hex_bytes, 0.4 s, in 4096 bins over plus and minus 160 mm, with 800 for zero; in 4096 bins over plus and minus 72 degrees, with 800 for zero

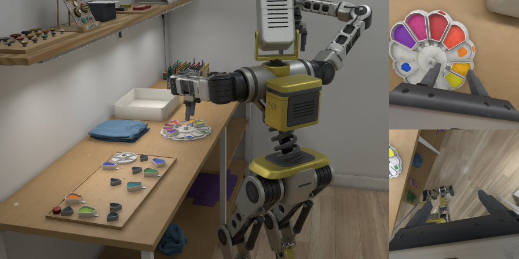R 425 434 2085, 0 100 0, 88 0 47, 110. L -39 747 2119, -12 99 4, 29 0 96, 63. Base. Camera 1588, -1 36 93, 100 2 0

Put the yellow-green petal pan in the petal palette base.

8008008008008008000008922FC7B07FB7EF70466A800800800
